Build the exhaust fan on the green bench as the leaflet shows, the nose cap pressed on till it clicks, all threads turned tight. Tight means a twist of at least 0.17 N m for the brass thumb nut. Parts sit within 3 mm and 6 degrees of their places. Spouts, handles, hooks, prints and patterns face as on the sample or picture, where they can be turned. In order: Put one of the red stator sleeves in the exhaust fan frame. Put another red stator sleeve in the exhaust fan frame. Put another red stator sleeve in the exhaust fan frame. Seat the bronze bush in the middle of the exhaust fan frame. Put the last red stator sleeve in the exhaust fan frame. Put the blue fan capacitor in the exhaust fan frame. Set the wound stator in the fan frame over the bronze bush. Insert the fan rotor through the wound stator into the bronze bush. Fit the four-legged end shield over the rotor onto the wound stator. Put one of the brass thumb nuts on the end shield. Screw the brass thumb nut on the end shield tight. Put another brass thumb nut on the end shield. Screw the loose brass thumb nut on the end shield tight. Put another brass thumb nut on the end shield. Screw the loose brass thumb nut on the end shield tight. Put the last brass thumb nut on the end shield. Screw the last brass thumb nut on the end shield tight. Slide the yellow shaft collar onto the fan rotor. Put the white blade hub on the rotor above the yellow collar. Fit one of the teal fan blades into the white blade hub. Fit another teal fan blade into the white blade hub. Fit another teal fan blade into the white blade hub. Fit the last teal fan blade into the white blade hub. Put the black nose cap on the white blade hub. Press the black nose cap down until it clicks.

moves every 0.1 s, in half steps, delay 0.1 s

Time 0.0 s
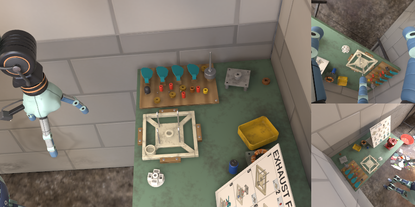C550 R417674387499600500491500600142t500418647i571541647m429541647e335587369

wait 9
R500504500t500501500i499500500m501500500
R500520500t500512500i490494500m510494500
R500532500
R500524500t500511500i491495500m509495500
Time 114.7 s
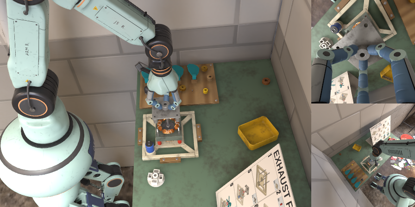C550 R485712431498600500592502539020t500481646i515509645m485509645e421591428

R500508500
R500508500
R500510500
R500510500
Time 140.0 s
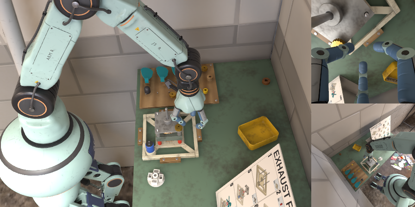C550 R504730425500600500596500528039t500477644i526515646m474515647e445602426

R470502462t500491503
R463500487t500488504
R477500513t500496501
R498500533t500501500
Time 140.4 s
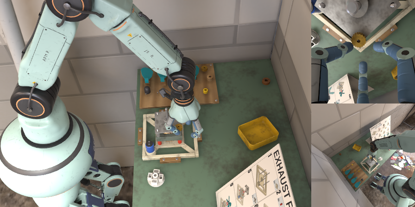C550 R498730419500600500596500528045t500469647i526515646m474515647e442600425

R507500547
R511500551
R528500539t500508498
R541500516t500510498
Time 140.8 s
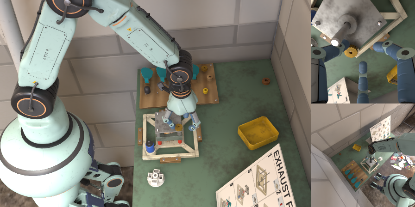C550 R499730428500600500596500528046t500466648i526515646m474515647e443601428

R527500487
R502500467t500501500
R488500453t500498500
R483500446t500494501
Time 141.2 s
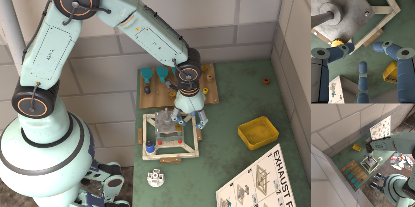C550 R504730425500600500596500528038t500478644i526515646m474515647e444602426

R472502461t500489503
R462502485t500488504
R477500513t500494502
R498500533t500500501
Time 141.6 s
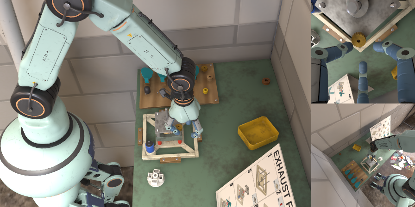C550 R498730419500600500596500528045t500469647i526515646m474515647e442600425

R508500548t500502499
R504500550t500504499
R487500527t500509498
R469500493t500509498
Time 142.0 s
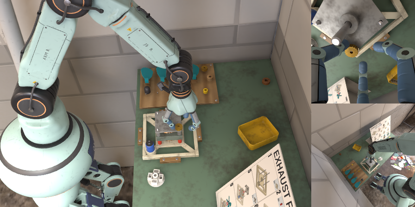C550 R498730428500600500596500528046t500467647i526515646m474515647e441600428

R473500470t500503499
R487502462500494500500t500499500
R497502475500466500500
R500502494498438501500
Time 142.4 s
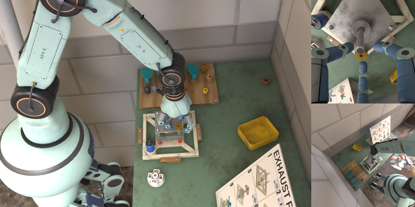C550 R493730422500600500595500533043t500471646i526515646m474515647e439599426

R500500500498424501500
R500500500498428501500
R500500500500454500500
hold
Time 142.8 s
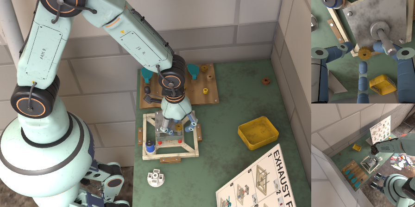C550 R493730422500600500566500575043t500471647i526515646m474515647e439599426

R500500500500498500500
hold
Rt500505500i496498500m504497500
hold
Rt500505500m504497500
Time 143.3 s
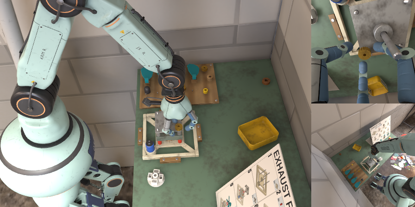C550 R493730422500600500564500577040t500473647i524514646m476514647e439599426

Rt500505500i496498500m505498500
Rt500505500i497498500m505498500
Rt500505500i497498500m505498500
Rt500505500i496498500m505497500
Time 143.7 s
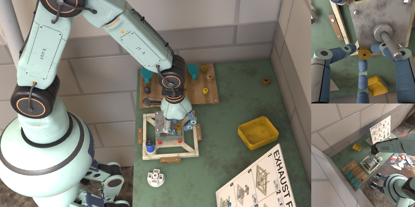C550 R493730422500600500564500577028t500479647i520512646m481511647e439599426

Rt500505500i496498500m504497500
Rt500505500i496498500m505497500
Rt500505500i501500500m500500499
R500500500t500503498i496497498m506497497
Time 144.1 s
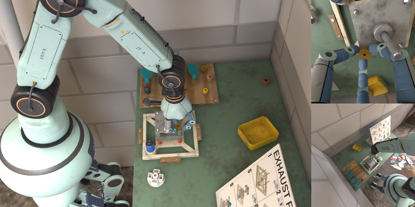C550 R493730422500600500564500577021t500485647i518511647m484510647e439599426

Rt500510495i486492493m515491492
Rt500516491i478487487m523486486
Rt500518490i476486485m525486484
R500498500500504500500
R500498500500524500500
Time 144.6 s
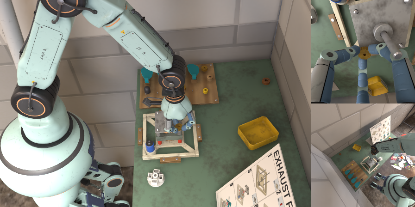C550 R494730422500600500564500577017t500486646i517509646m486508646e439599426

R498498501500544500500m523488485
R498498501500554500500t500512494i482492491m516491491
R499498503500556500500t500514493i479492489m517489489
R501498502502556499500t500515491i476491487m519486487
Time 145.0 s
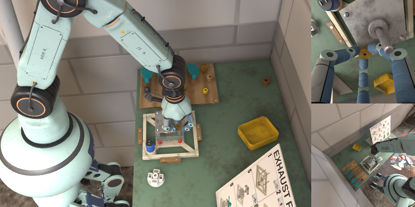C550 R493730422500600499585500552018t500485646i518508646m487510646e439599426

R501498502502556499500t500518490i474491485m521485485
R501498502500556500500i473491485
R501498502500558500500i473492485m520484485
R503498501501558497500i472493485m519482485
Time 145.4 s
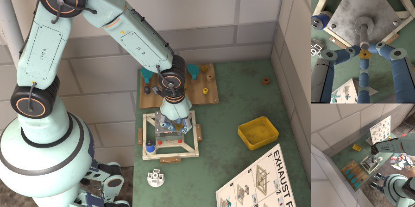C550 R493730422500600500599500513018t500485646i519506646m488511646e439599426

R502498499501558497500i472496485
R502498499500556500500i472498485m518479485
R504498499500552500500i471499485
R504498499500532500500t501517490i471500485m517478485
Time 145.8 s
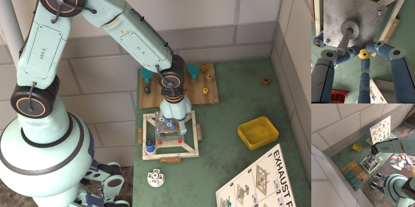C550 R493730422500600499596500471017t500486646i518504646m489512646e439599426

hold
Rt501518490i470501485m516476485
R503498497501502497500
Rt501518490i470503485m516475484
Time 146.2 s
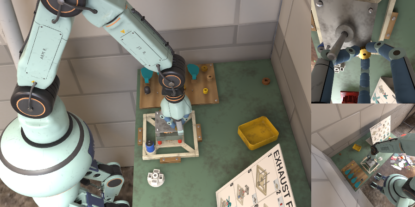C550 R493730422500600500592500462017t500485646i518504646m488511646e439599426

hold
R503498497500500500500t501513493i476500489m515483489
Rt500505498i492499497m505493497
R503496497t500499500i501500500m500501500
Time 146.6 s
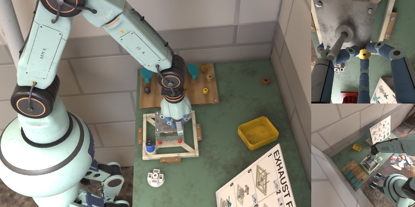C550 R493730422500600500592500461018t500485646i518504646m488511646e439599426

R501494497t500497500i503502500m497502500
R501494497t500496500i504503500m495503500
Rt500495500i503506500m493501500
Rt500495500i501508500m495500500
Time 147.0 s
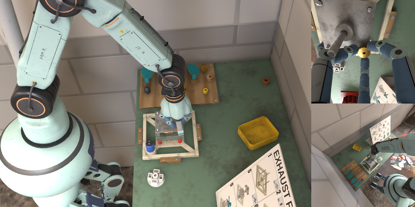C550 R493729422500600500592500461026t500481646i522505646m485513646e439599426

Rt500497500i498505501
Rm498499500
R500496500t500498500i499501500m497500500
R500478500i500501500
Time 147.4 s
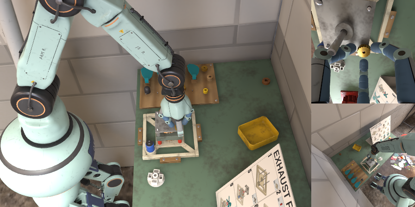C550 R493729422500600500592500461031t500477646i521512647m480512646e438599426

R500454500
R498426501
R498410507
R501422536500502500500
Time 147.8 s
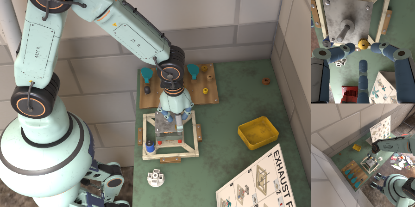C550 R493717422501600500592499461034t500475647i521512647m478513646e428593426

R506446571500506500500
R508482593501508502500
R509512601501510502500
R508536602501510502500
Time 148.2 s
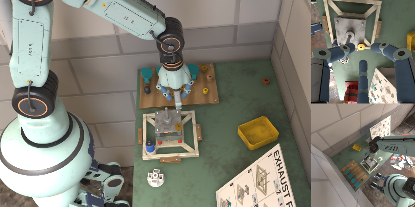C550 R495708438500600499590499457034t500475647i521512647m478513646e426593430

R509548600502510499500
R508556598502510499500
R508558593502510499500
R508562591502512499500
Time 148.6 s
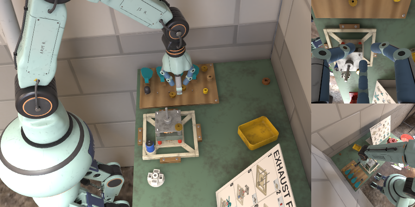C550 R496718459500600499587499450034t500475647i521512647m478513646e436599439

R507564590502510499500
R507568585502508499500
R507568572502508499500
R504560548
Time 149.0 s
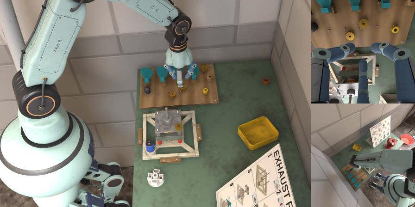C550 R498733478500600499583499444034t500475647i521512647m478513646e446608450

R502548523
R500528506
hold
hold
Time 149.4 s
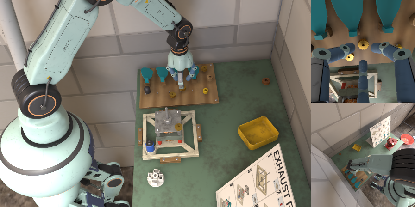C550 R498741483500600499582499443034t500475647i521512647m478513646e450612453

hold
R501520497503502501500
R503538497
R501540497
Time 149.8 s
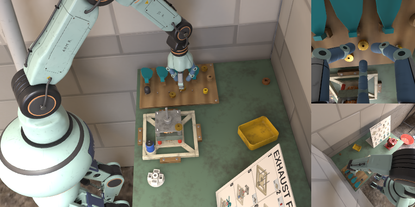C550 R498744482500600500582500442034t500475647i521512647m478513646e452614454

R500534500
R500520500
hold
hold
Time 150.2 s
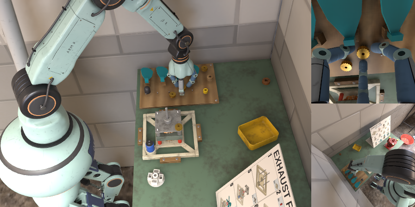C550 R498750482500600500582500442034t500475647i521512647m478513646e454617455

Rt500505500i496497500m504498500
hold
Rt500505500i496497500m504498500
Rt500505500i495498500m504497500
Rt500505500i495498500m504497500
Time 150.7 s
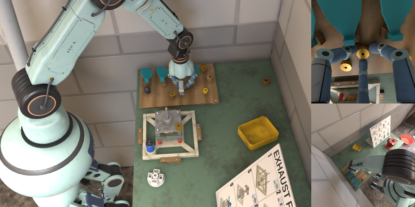C550 R498750482500600500582500442025t500480647i518510647m482511646e454617455

Rt500503500i495498500m504497500
Ri498499499m501499499
Rt500505498i494495497m506497497
Rt500509495i489492493m511494494
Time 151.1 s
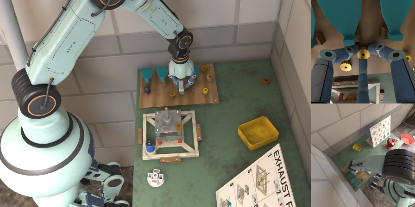C550 R498750482500600500582500442021t500482647i516510647m483509647e454617455

Rt500512494i486491491m514492492
Ri486492492m513492493
Rt500510495
hold
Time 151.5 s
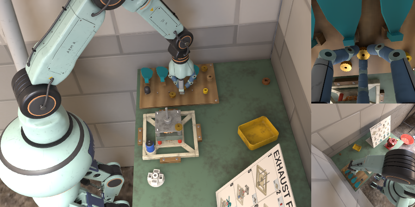C550 R498750482500600500582500442019t500483646i515508646m484509646e454617455

hold
R500478500
R499454498
R495434487
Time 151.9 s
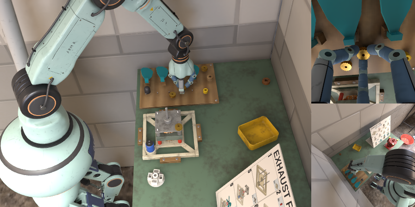C550 R498746482500600500582500442019t500483646i515508646m484509646e452614453

R490420474500502500500
R482420453
R475430435500502500500
R473438425498504501500i486494493
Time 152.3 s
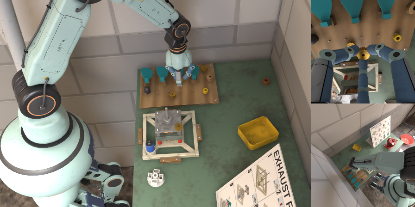C550 R495730475500600501581500442019t500483646i515508646m484509646e441603444

R471438421498504501500
R471440419498504501500
R471444419498504501500
R470446417498504501500
